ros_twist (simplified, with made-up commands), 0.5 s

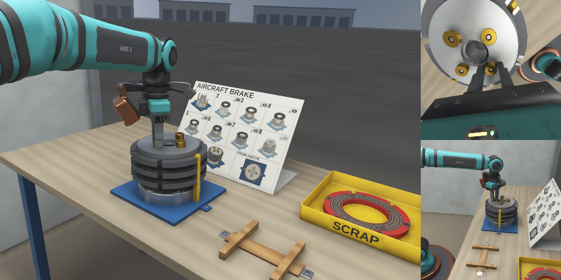R 607 -43 173, 1 0 -100, -86 -51 -1, 31. Camera -147 -336 482, 92 18 -35, 21 -98 4

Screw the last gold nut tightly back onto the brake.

twist: {linear: {x: 0.000, y: 0.000, z: 0.001}, angular: {x: 0.00, y: 0.00, z: 0.20}}
gripper: {position: 0.003}
